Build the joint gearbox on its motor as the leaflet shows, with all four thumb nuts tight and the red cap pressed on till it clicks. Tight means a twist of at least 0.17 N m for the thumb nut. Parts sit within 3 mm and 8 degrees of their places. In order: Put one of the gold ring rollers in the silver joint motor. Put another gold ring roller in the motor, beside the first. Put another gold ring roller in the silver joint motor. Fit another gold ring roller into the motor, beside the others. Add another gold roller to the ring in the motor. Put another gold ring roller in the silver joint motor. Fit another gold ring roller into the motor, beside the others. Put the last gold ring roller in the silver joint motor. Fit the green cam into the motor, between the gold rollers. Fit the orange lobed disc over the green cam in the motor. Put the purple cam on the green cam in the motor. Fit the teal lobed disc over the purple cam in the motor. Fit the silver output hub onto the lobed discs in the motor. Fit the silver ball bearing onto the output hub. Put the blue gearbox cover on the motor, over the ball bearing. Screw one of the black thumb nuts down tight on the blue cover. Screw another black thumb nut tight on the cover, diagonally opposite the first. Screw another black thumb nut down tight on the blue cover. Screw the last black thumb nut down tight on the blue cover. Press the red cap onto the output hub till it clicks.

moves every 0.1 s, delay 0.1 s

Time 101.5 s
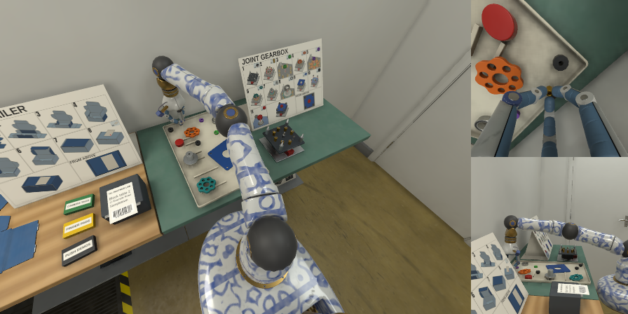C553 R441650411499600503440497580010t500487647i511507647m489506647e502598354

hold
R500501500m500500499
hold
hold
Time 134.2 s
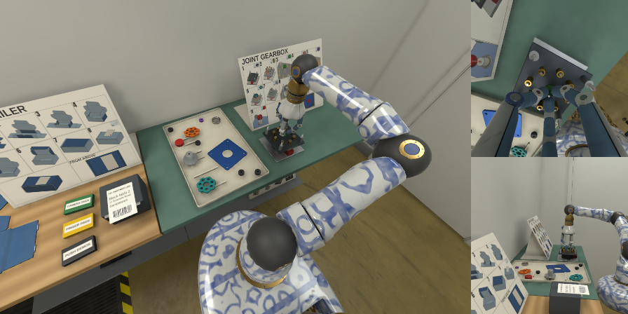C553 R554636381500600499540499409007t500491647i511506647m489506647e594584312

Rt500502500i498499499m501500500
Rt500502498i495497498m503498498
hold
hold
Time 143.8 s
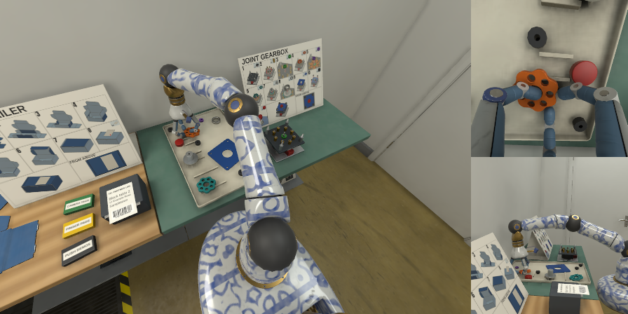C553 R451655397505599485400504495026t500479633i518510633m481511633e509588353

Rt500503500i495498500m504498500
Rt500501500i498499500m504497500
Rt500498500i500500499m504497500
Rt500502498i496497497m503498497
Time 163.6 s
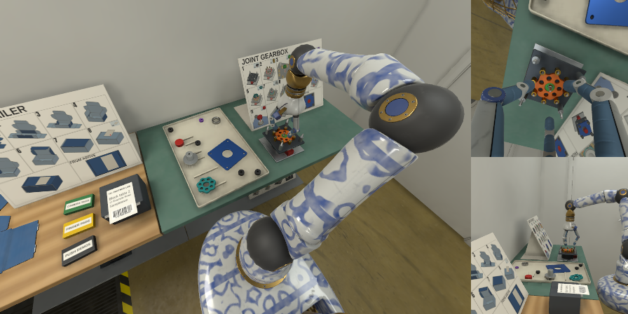C553 R552628378501600499468501595072t500464647i529517647m446531647e567548301

R492487502t500511500i490494500m510494500
R479487504t500512500i490494500m510494500
R466490506t500505500i495497500m510494500
R455495510t500505500i496498500m510494500
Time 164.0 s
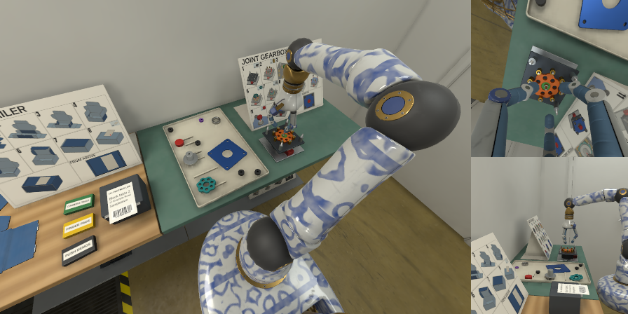C553 R546623380501600499468501595050t500475647i520512647m456526647e563547303

R450498513m510494500
R448500516501499501500t500503500m510494500
R449502517m510494500
R451506518m510494500
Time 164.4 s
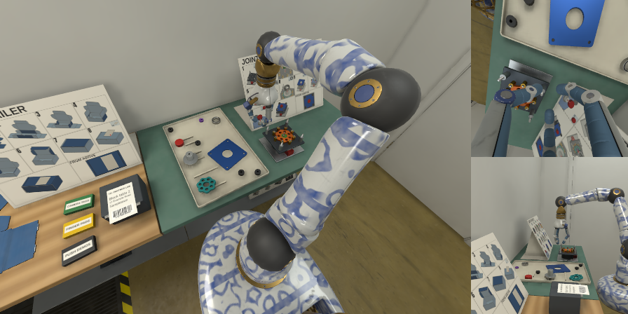C553 R524623386501600499468501595037t500479647i518511647m467519647e556549315

R452511520500500501500m511494500
R453514522m510494500
R454516523t500506498i493496497m505497498
R454517524t500501500i500499500m502499500
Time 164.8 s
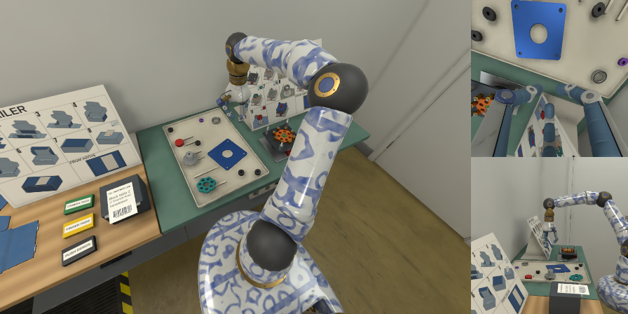C553 R503628395501600498467502595027t500479647i517510647m479512647e546557331

R455517525501499501500t500501499i499499499m502499499
R456517527t500497501i503502501m502499501
R457516528
R457516529
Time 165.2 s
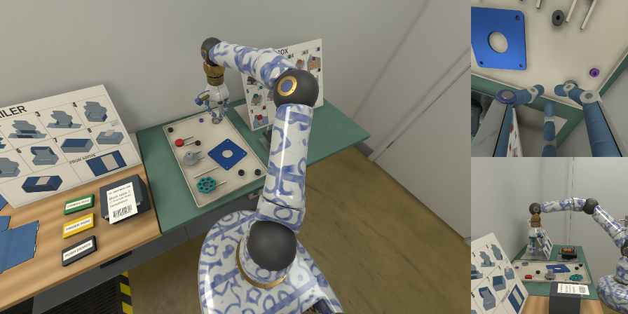C553 R483636406501600498467502594024t500480646i516509646m481511646e531569345

R459516529
R467518524i501500500
R477520518
R487517512
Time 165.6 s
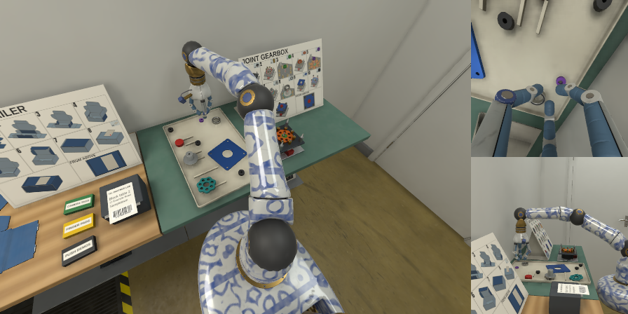C553 R467643416501600498467502594025t500480647i517510646m482510647e513584352

R495513507
R499507503
hold
hold
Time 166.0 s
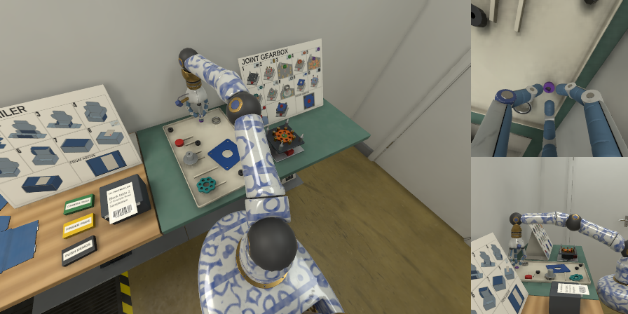C553 R464648419501600499467501594025t500480647i518510646m482510647e511587353

hold
hold
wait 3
R500502500500498500500
R500506499500496500500
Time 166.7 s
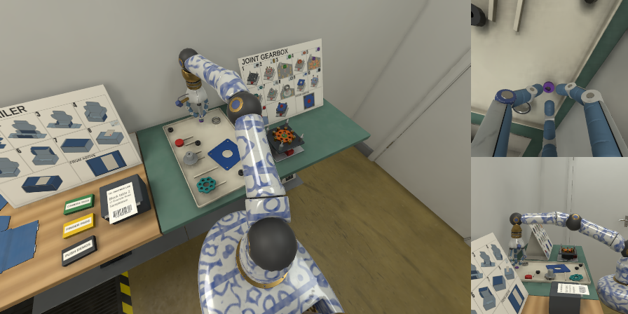C553 R464648419501600499466501594025t500480647i518510646m482510647e511586353

R500509499
R501511500
R501509500
R500505500
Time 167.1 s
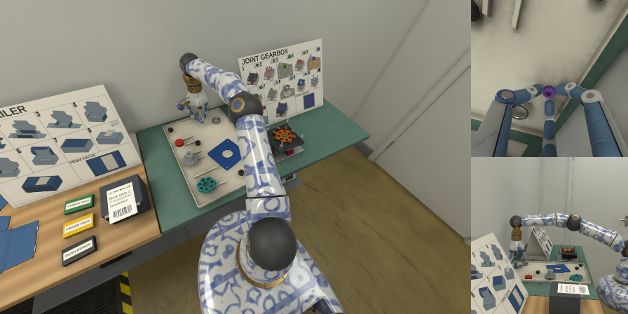C553 R465653419501600499463501593025t500480647i518510646m482510647e512588353

R500502500
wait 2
Rt500503500i498499500m502499500
Rt500505500i496498500m504497500
Rt500505500
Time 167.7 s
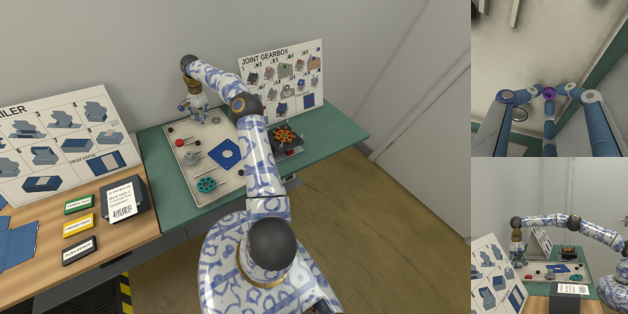C553 R465653419501600499463501593021t500482647i516509646m484509647e512588354

Rt500505500i496498500m504497500
Rt500502499i497498499m503498499
Ri497498498m503498498
hold
Rm503499498
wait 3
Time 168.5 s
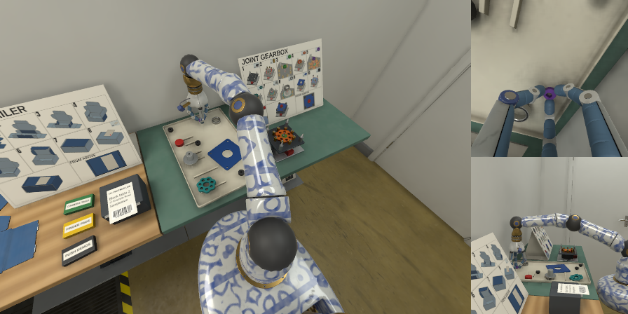C553 R465653419501600499463501593018t500483647i515509646m485509646e512588354

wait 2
R500498500
R500495500
R500492500i498499499
R501489500m502498499
